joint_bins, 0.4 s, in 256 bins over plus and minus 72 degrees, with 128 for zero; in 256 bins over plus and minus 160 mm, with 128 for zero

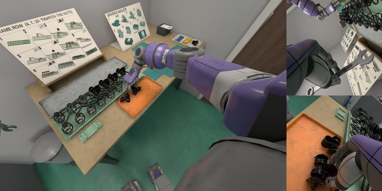R joints 87 29 -84 40 119 -75 -105, 545 -194 30, 1 0 -100, -24 97 0, 23, tips 15 25 124, 23 65 125, 6 61 125, -10 40 65. L joints -4 60 12 107 -19 29 -14, 494 344 240, 100 0 0, 0 100 1, 7, tips 14 -37 125, 22 -59 126, 4 -60 126, -10 -41 66. Torso joints 463. Base. Head -30 55. Camera 134 -36 560, 50 -29 -82, -50 -87 0

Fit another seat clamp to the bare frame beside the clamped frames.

132 134 127 141 128 129 137 17 129 138 124 127 123 126 128 123 126 128 128 126 128 128 128 128 128 128 128 0 128 128 128 128 128 128 128 128 128 128 128 128 128 128 128 128 128 128
